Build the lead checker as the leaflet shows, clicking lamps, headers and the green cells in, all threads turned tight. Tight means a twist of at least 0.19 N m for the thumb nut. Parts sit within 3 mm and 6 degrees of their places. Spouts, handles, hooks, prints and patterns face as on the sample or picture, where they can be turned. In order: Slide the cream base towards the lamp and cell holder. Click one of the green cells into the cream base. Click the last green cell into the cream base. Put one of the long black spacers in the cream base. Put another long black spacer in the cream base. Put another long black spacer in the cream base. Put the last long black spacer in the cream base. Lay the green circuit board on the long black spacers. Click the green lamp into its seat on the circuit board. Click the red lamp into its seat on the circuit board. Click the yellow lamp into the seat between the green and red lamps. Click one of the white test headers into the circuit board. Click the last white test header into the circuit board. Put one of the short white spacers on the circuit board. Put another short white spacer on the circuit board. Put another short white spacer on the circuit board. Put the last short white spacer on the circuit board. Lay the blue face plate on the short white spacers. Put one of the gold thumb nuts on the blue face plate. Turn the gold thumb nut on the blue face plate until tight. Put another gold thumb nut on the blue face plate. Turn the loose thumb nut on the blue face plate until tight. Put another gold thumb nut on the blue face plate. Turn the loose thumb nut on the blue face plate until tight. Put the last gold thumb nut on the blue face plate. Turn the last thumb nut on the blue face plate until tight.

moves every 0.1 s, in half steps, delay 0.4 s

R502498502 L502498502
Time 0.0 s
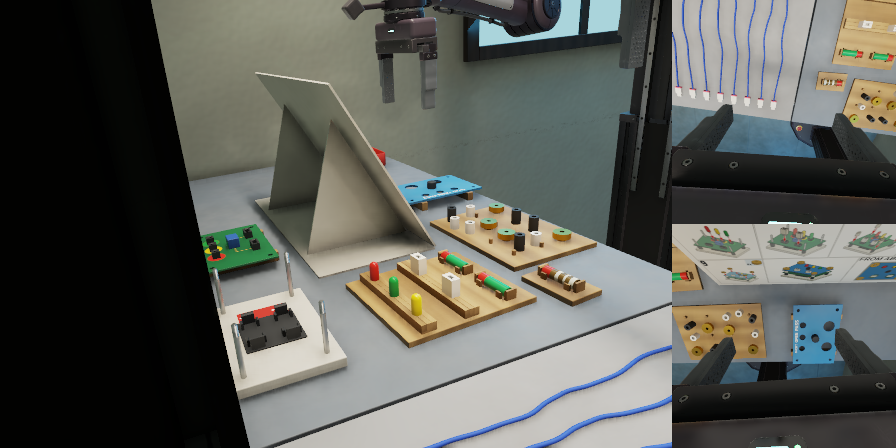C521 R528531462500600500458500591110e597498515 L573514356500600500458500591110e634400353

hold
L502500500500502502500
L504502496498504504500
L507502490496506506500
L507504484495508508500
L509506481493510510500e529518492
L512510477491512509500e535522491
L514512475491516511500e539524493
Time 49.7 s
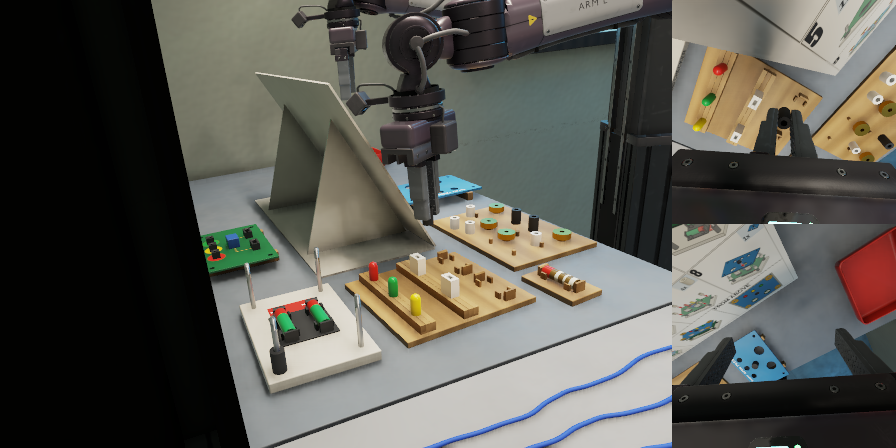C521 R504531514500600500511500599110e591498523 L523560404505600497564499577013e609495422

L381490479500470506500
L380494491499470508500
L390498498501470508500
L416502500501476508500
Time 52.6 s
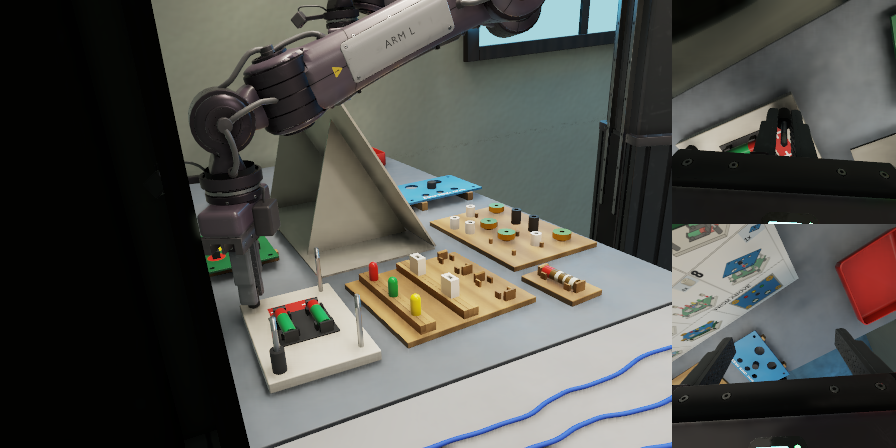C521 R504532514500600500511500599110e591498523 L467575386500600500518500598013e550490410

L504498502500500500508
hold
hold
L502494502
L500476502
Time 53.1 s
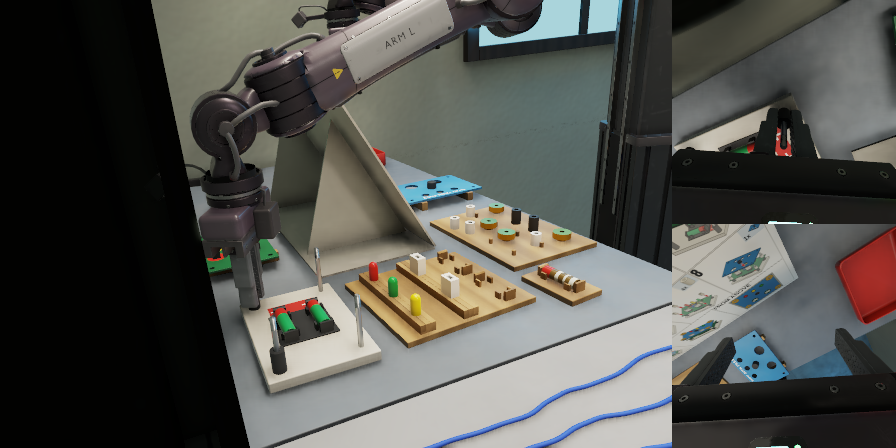C521 R504531514500600500511500599110e591498523 L467576386500600500518500598013e550490410

L500454502
L502436502
L508434501500500500506
L518448499498498498500
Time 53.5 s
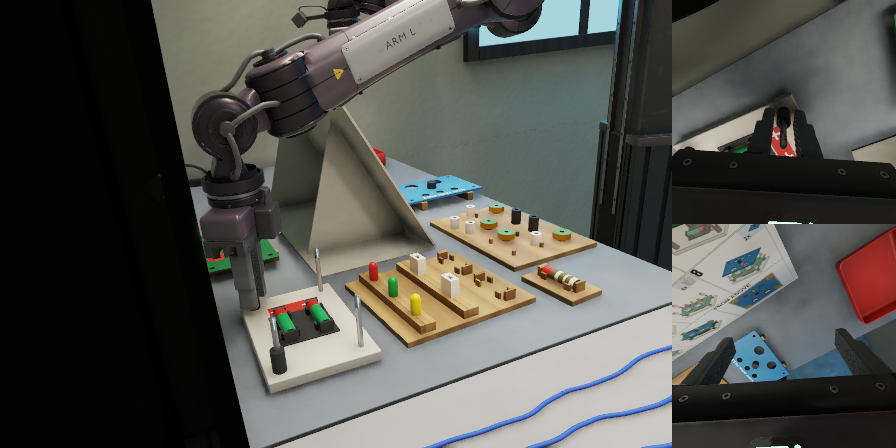C521 R504531514500600500511500599110e591498523 L467576386500600500518500598021e550490410

L538470501498500494500
L570484505499514492500
L602490507499528490500
L619494515497542492500
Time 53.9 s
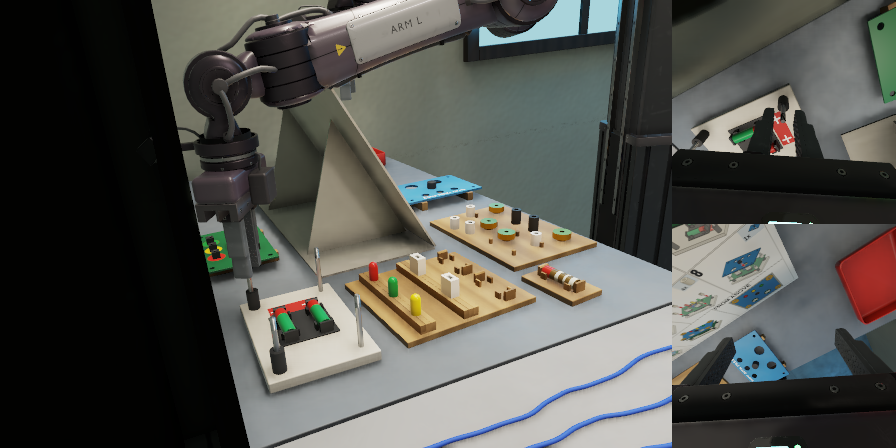C521 R504531514500600500511500599110e591498523 L467564386500600500518500598021e554492411

L623498521496552494500
L622504531496558494500
L617506539496564494500
L611508546498568496500
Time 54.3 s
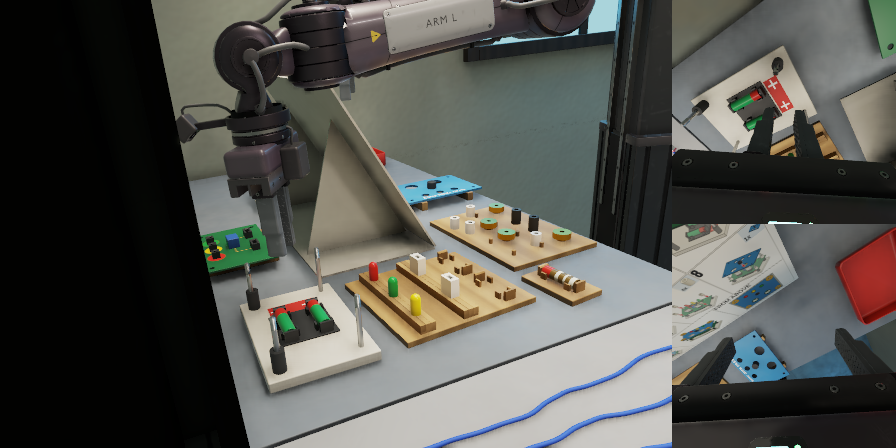C521 R504532514500600500511500599110e591498523 L482559387505600499528500596021e566496413

L608512554498570496500
L606514560500572498500
L602514564502574500500
L597514567502572500500
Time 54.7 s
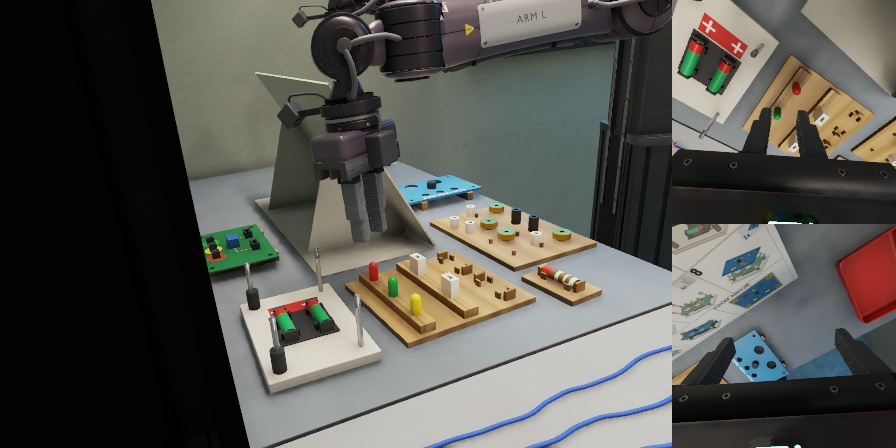C521 R505531514500600500511500599110e591498523 L508560392507599492566501575027e592498416

L597516571504570500500e571436407
L597516571508568501500
L597516571510564499500
L599516569510556497500
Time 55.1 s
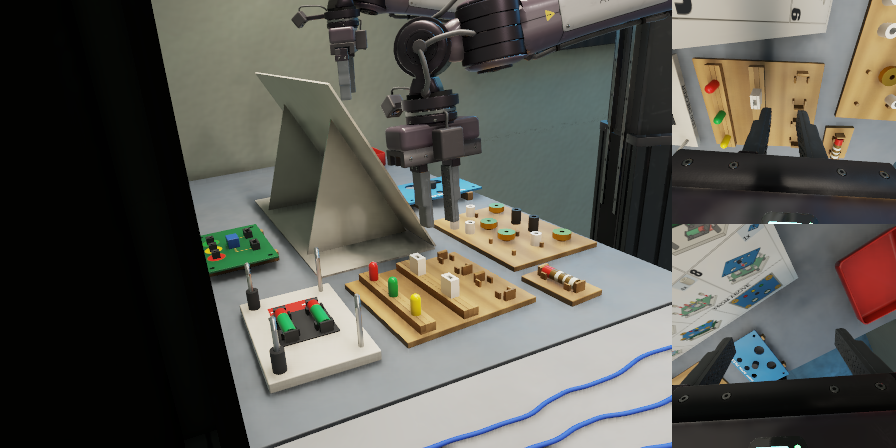C521 R505531514500600500511500599110e591498523 L531562405503599489596500529027e617491411

L596516561510546497500
L577512542508530497500
L552506526506514498500
L527502514504504498500
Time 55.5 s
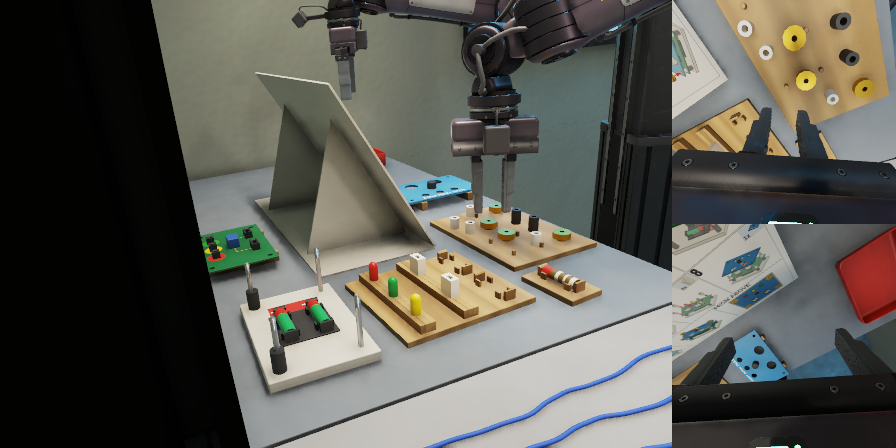C521 R505531514500600500511500599110e591498523 L553566421498600493597500477027e627476386

hold
L502500500500500500500
hold
hold
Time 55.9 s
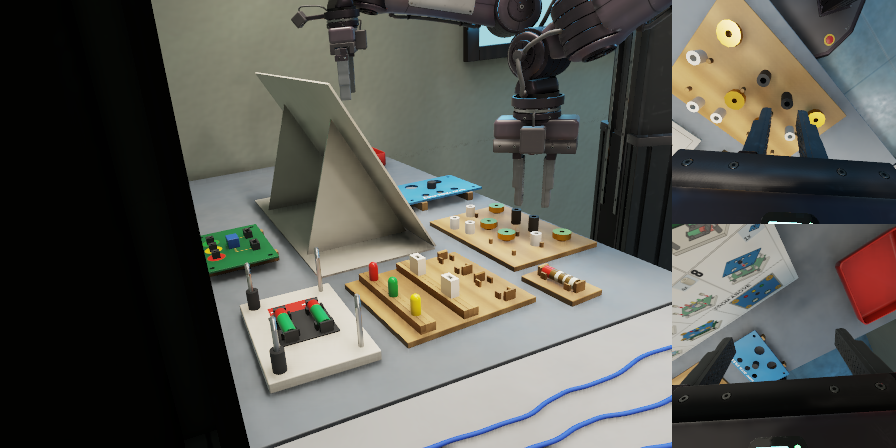C521 R504531514500600500511500599110e591498523 L570568430499600499589500454027e620468371

hold
hold
L500516504
L498532504500500500495
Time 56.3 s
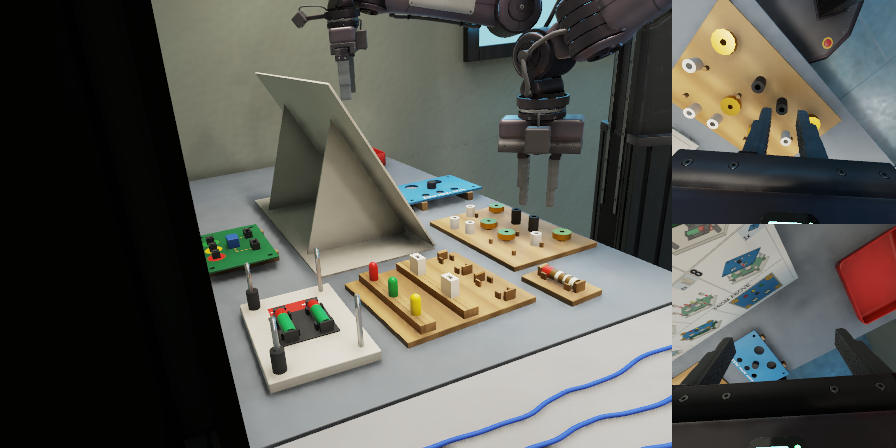C521 R504531514500600500511500599110e591498523 L571569431500600500588500453027e620467371

L498538502
L500534502
L502518502
L502504502
hold
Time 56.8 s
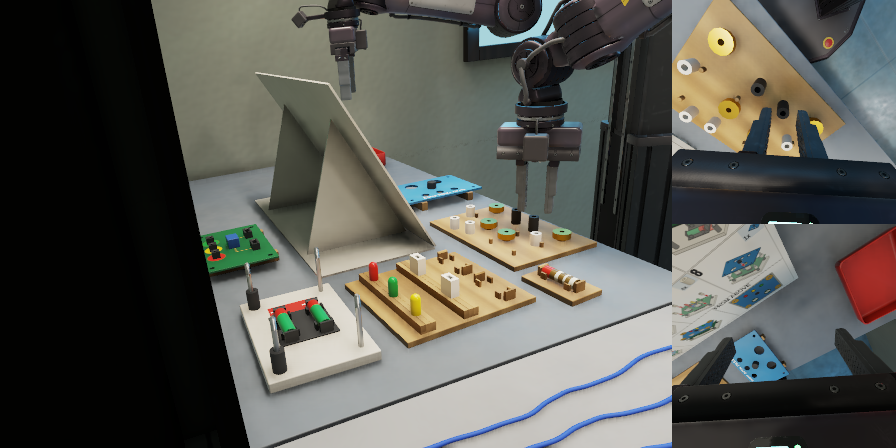C521 R505531514500600500511500599110e591498523 L570572431500600500589500453027e619469372

L502500500498500500478
Le506502504
hold
hold
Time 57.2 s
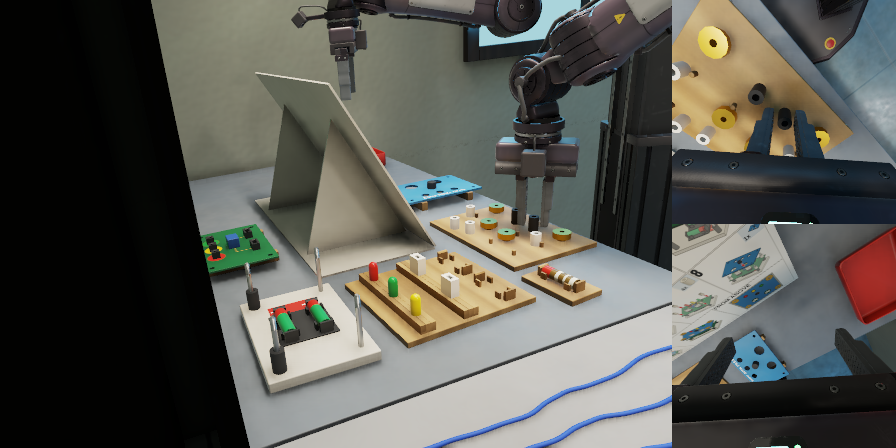C521 R504531514500600500511500599110e591498523 L570577431500600500589500453022e618472373

hold
hold
hold
hold
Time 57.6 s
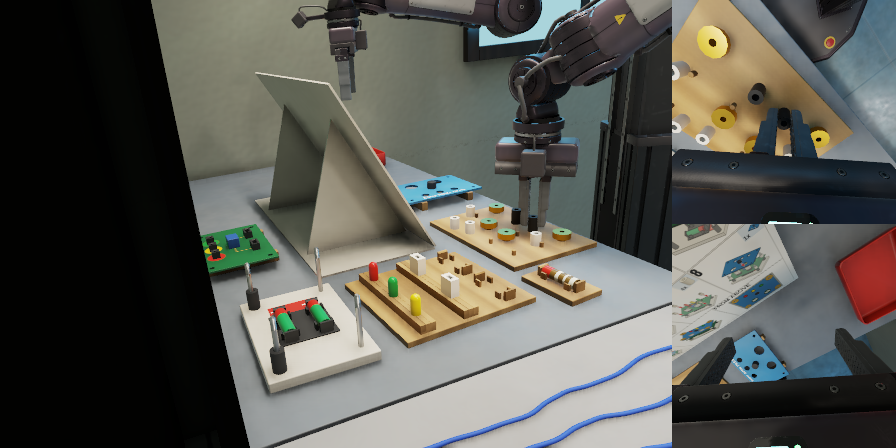C521 R504532514500600500511500599110e591498523 L570577431500600500589500453013e619472374

L502500500
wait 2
L502476500
L502454500
L498450500498498502500
L488456495496494502500
L461468481492484503500
L431478463486474505500
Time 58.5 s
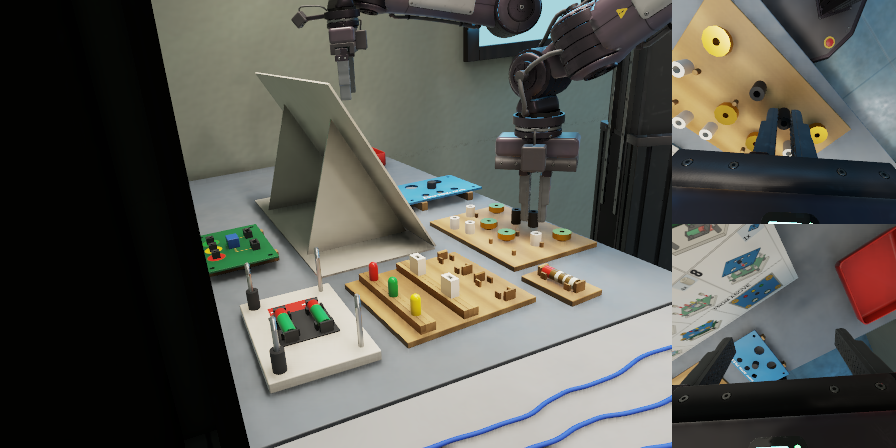C521 R504531514500600500511500599110e591498523 L570573431500600500589500454013e619471373

L412480441483464507500
L407480423484456505500
L414478410486454503500
L421478404488454503500
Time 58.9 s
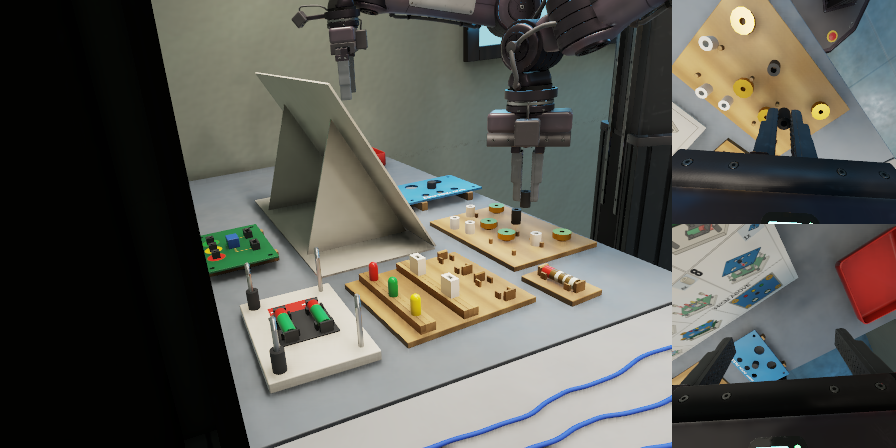C521 R505531514500600500511500599110e591498523 L564565427498600495592500462013e621469372

L425478400492452501500
L425480400496454500500
L423486402502456500500
L419490404506458502500
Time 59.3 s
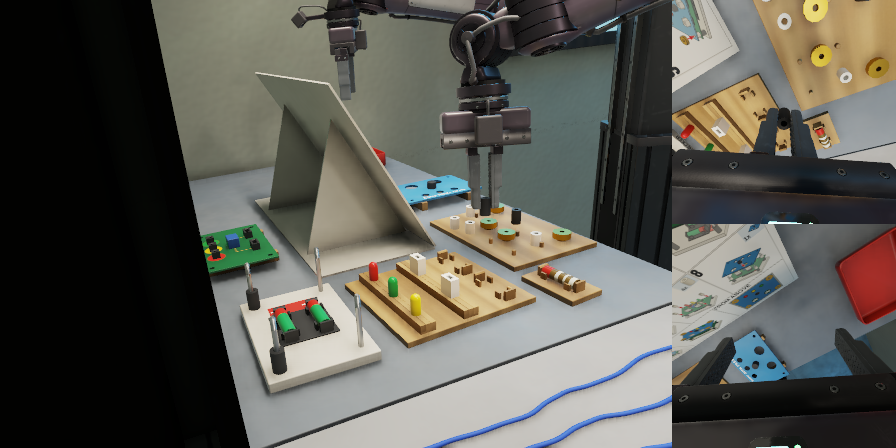C521 R504531514500600500511500599110e591498523 L544561410499599483600500494013e627479391

L417492408510462505500
L412496409512466507500
L410500413511470509500
L414500419511476511500
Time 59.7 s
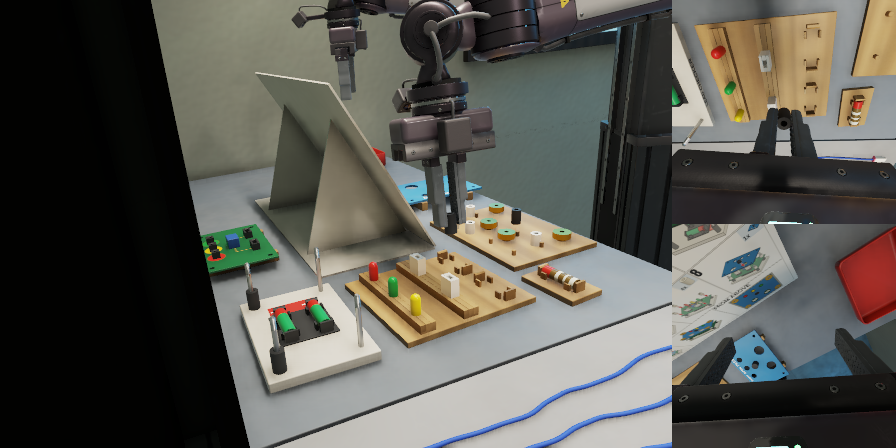C521 R504531514500600500511500599110e591498523 L527558388505599484596499528013e614493413

L430500437509484509500
L453500456506490506500
L476496478
hold
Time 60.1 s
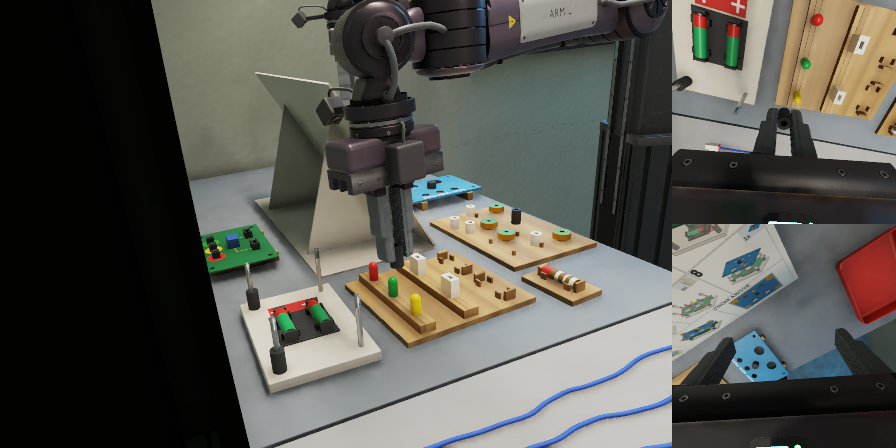C521 R504531514500600500511500599110e591498523 L508558369504600496586499551013e587499417

L500496500
hold
hold
L500500500500498502500
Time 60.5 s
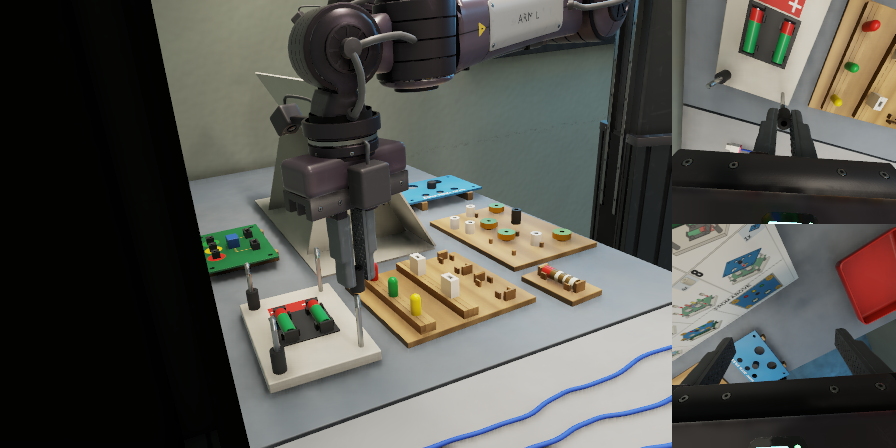C521 R504531514500600500511500599110e591498523 L499559362501600500582499557013e574498412

L500502500
L502508500
L502514502
L502532502
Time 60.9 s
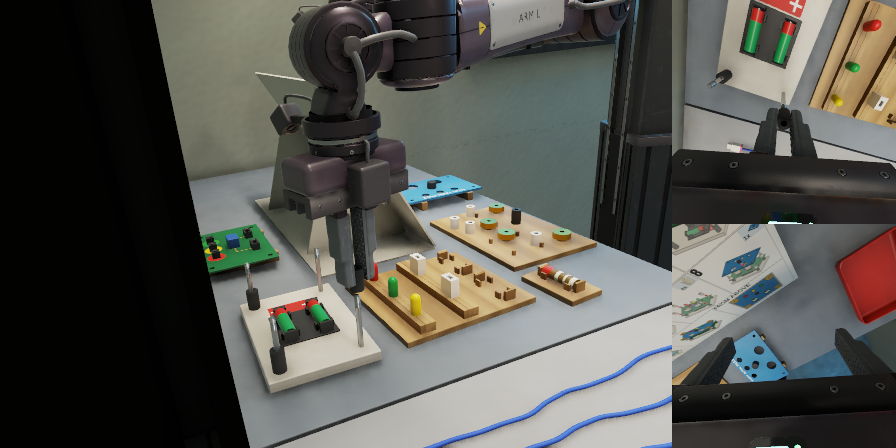C521 R504531514500600500511500599110e591498523 L499559361500600500582500557013e574498411

L502552500
L502554500
L502548500
L502538500e492498495
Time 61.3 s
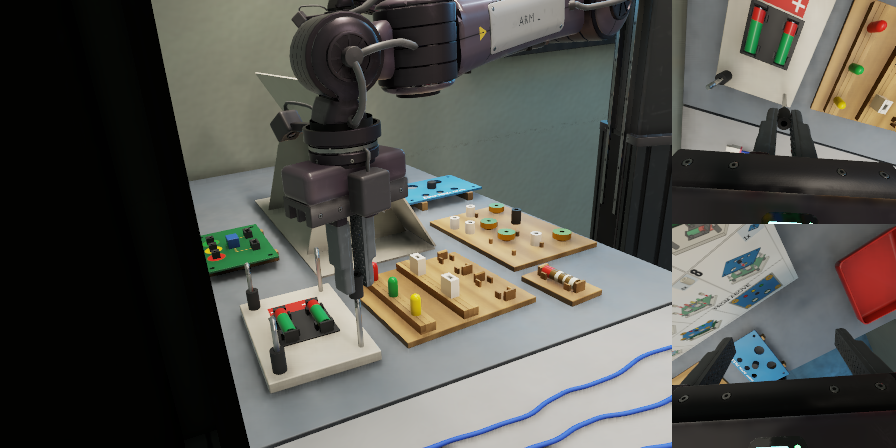C521 R505531514500600500511500599110e591498523 L499561361500600500582500557013e574498411

L502526502e492498497
L502512502
hold
hold
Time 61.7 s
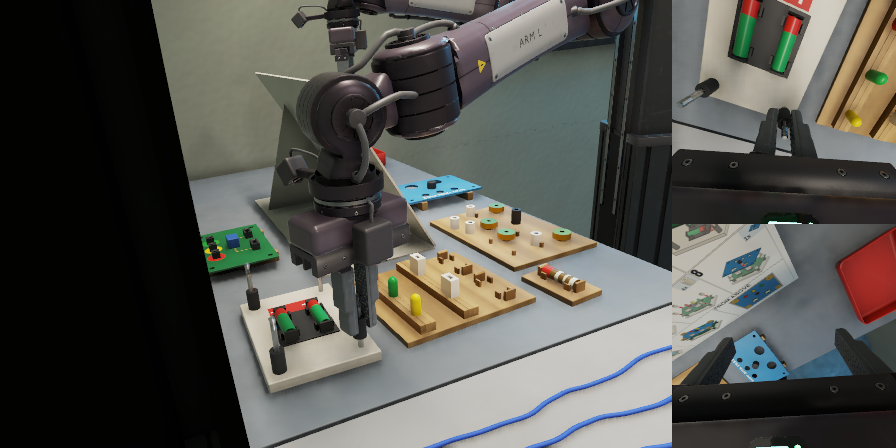C521 R504531514500600500511500599110e591498523 L499573361500600500582500557013e574497408

L502502500500500500510
L502502500500500500508
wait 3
L502498502
L502484502
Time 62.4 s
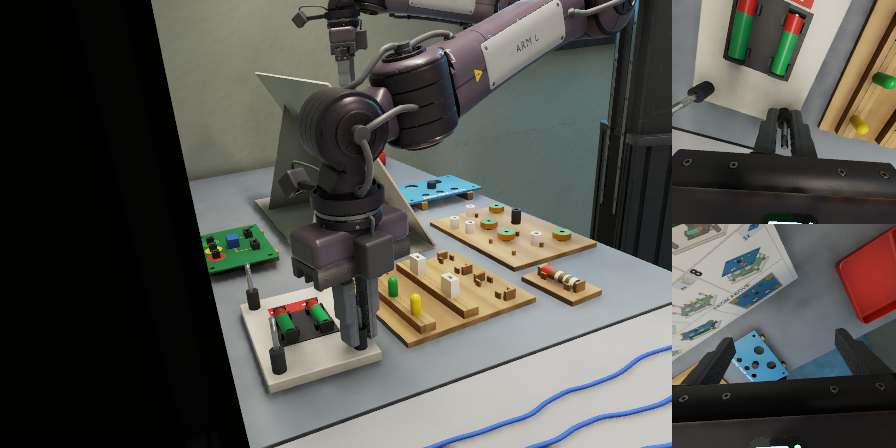C521 R505531514500600500511500599110e591498523 L499575361500600500582500557013e573497408

L502462504
L504444502
L504432502
L507436509500498500506
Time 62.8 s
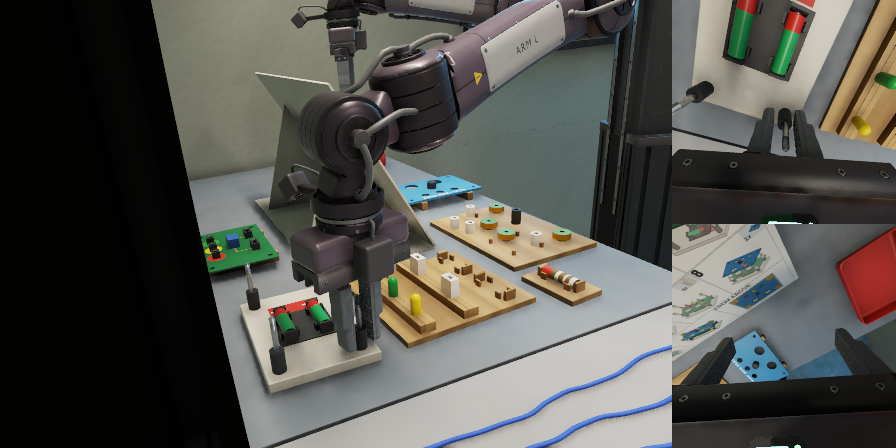C521 R504531514500600500511500599110e591498523 L499576361500600500582500557021e573497408

L517456519500496498500
L535476543498494498500
L557488568496488498500
L576498588496484496500
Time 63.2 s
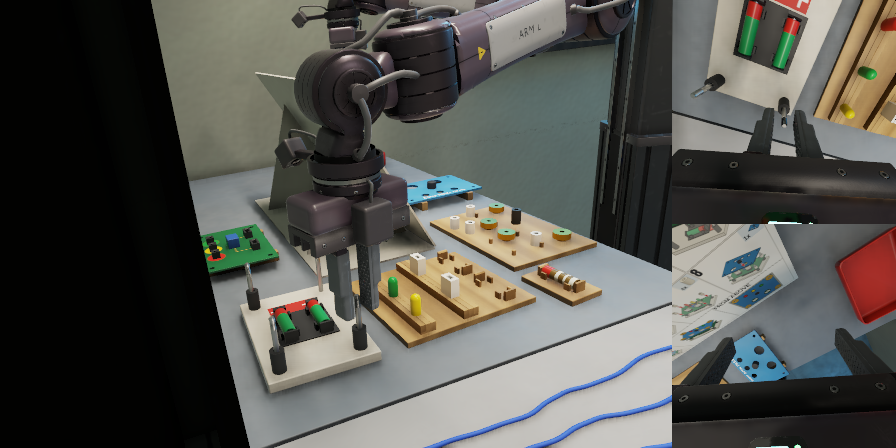C521 R505531514500600500511500599110e591498523 L499565361500600500582501557021e574498410

L581504594496484496500
L581508594496484496500
L579512594496484496500
L579514594496484496500
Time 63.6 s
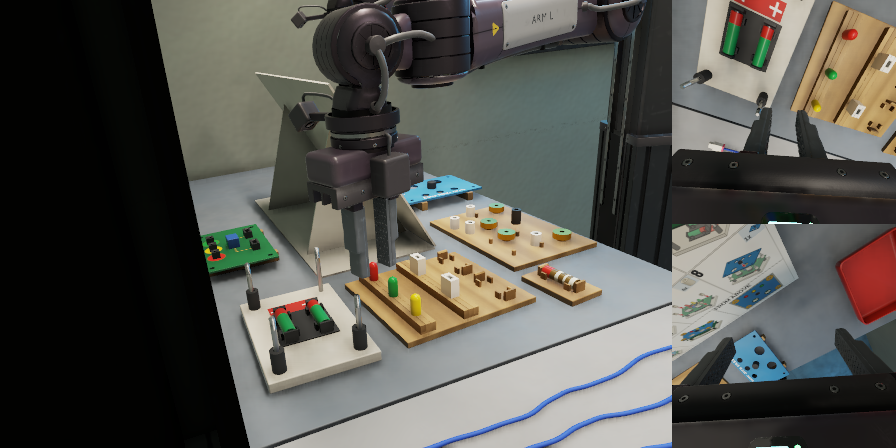C521 R504532514500600500511500599110e591498523 L506559370501600498579500562027e583499418

L581514594496484496500
L581514594496484496500
L579516594496484496500
L579516594498484496500
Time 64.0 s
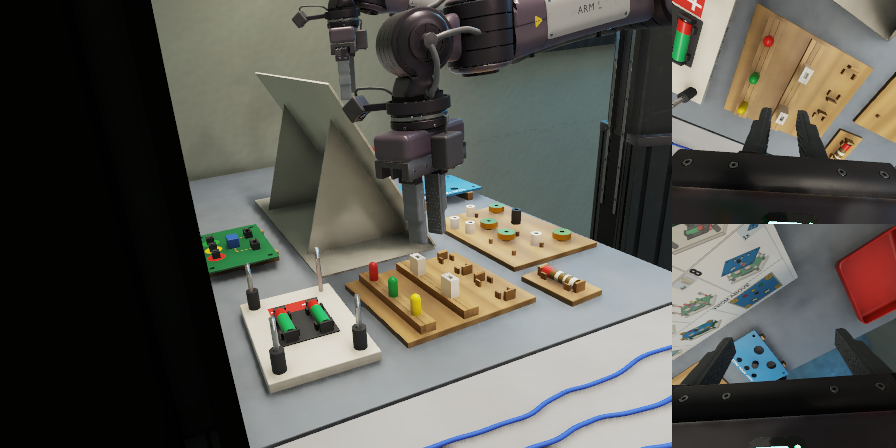C521 R505531514500600500511500599110e591498523 L524560390504600495570500571027e606496424

L579516594498484494500
L579514594498484494500
L578514592498484494500
L567510577498488496500
